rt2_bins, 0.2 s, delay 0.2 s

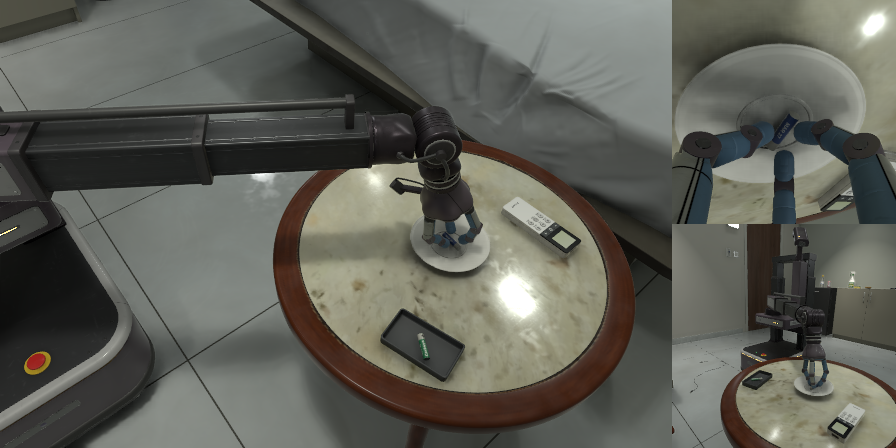R 596 763 448, 17 23 -96, 12 96 26, 20, tips 0 -18 146, 15 9 147, -16 9 147. Camera 901 212 1151, -50 43 -75, 65 76 1

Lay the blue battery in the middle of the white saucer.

0 128 128 145 129 127 128 218 128 128 128 128 128 128 128 128 128
